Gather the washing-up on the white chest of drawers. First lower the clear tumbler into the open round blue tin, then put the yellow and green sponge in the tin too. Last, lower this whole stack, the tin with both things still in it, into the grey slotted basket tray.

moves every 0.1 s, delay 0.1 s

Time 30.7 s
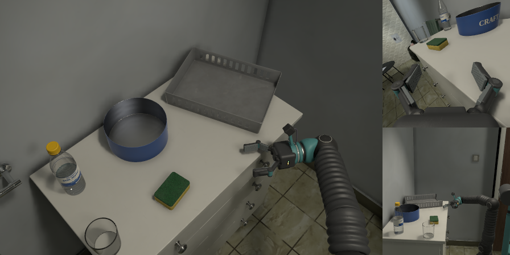C553 R548719383401507485487526596096e594698298

hold
R500498500
R500491500e500491500
R500483500e500482500
R500476500e500477500
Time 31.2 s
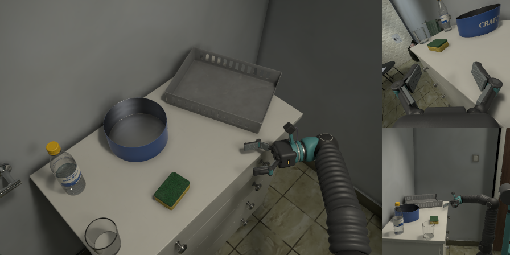C553 R548715383401507485487526596096e594695297

R500473500e500478499
R500475500e500479499
R500479500e500479500
R500480500e500479500
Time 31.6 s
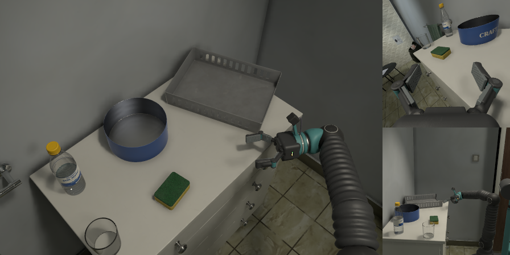C553 R548704383401507485487526596096e594685297

R500481500e500479500
R500487500e500480501
hold
hold
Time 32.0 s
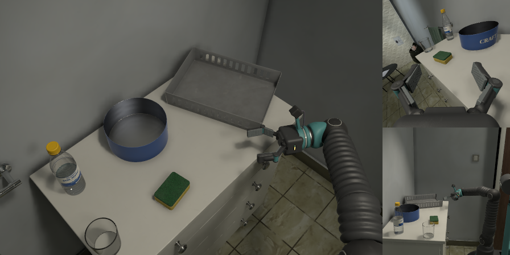C553 R548699383401507485487526596096e594678298

hold
hold
hold
R495500497501500499500
R489500492501499497500
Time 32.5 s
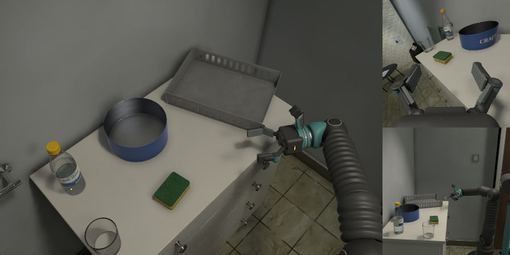C553 R548699383401507485487526596096e594678297

R478500485503498495500
R468500478504497493500
R460501473505496491500
R456501470506495490500
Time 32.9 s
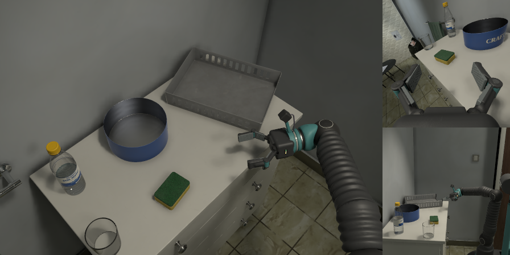C553 R537699376403516482486523596096e596679289

R454501469507496489500
R454501468507496489500
R454501468506497489500
R454501469506497490500
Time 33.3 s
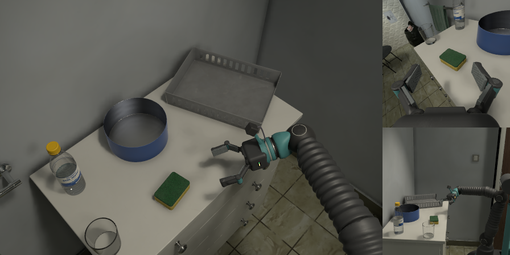C553 R517700362408533478482516597096e604680284

R454500469507498490500
R453501470507498490500
R453501469506499490500
R453501469506499490500
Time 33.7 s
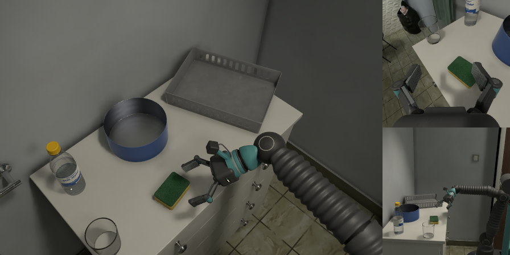C553 R498701349415548479481509598096e610680290

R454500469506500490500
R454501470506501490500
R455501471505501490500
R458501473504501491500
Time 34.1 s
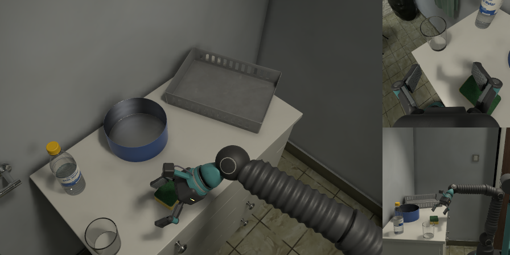C553 R478701336424562484482503598096e605678301

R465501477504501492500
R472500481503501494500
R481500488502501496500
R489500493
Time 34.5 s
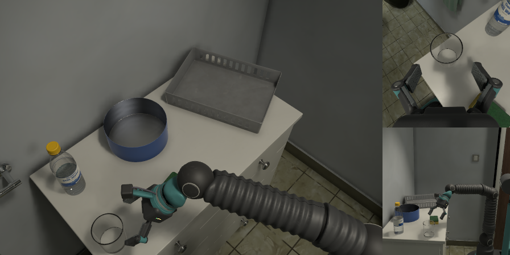C553 R464701327431571489484500599096e595678306

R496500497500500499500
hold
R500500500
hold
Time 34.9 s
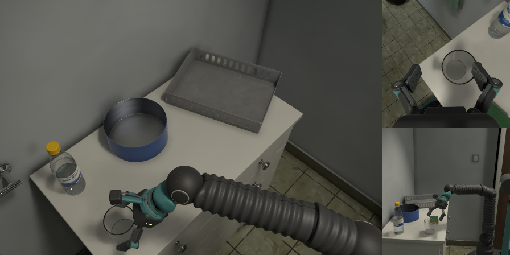C553 R463701325432573489484500599096e593678306

hold
R504500504
R509501509500499500500
R516502517500498500500
R518506522500498499500
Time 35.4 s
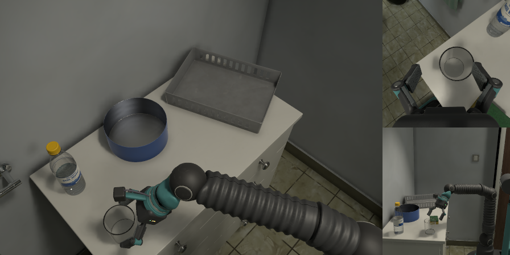C553 R466702329432573488483500599096e595678306

R505515516500498499500
R487524506
R479526499
R482520497
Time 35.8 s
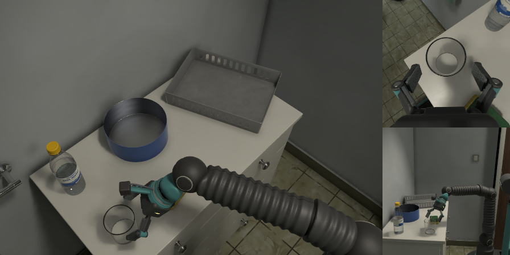C553 R464710333433573487481500598096e592678307

R487515498
R492509499500500500460
R495504499500500500460
R498502499500500500460
